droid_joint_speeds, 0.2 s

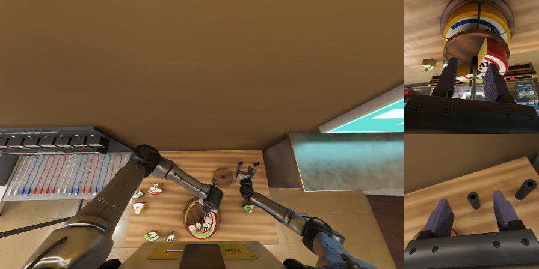R joints -3 35 -60 81 -63 -50 -60, 333 -275 972, 86 -12 -50, -14 -99 0, 64. L joints 49 3 -122 104 58 -75 -94, 126 -22 1079, -27 15 -95, -49 -87 0, 43. Torso joints 756. Base. Head 0 69. Camera 216 0 1879, 36 0 -93, 0 -100 0

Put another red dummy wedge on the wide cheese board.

[0.00, 0.01, 0.00, 0.00, 0.00, 0.00, 0.00, 0.32, 0.13, 0.59, -0.25, 0.22, -0.23, 0.29, -0.33, 0.32, 0.000, 0.000, 0.000, 0.00, 0.00, 0.00]
